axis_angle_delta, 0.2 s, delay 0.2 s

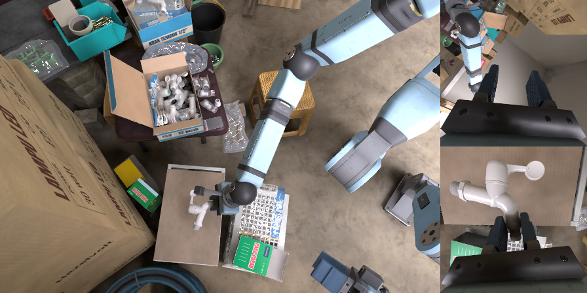R 593 -409 372, 33 -30 -89, -65 -76 1, 25. L 575 -129 711, 11 -98 -14, 42 -9 90, 48. Camera 702 -279 1311, -26 -26 -93, -70 71 0

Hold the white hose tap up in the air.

right position: -0.8 2.9 10.3; rotation: 0.19 0.46 0.86 19.2; gripper: 0.0
left position: 0.0 0.0 0.0
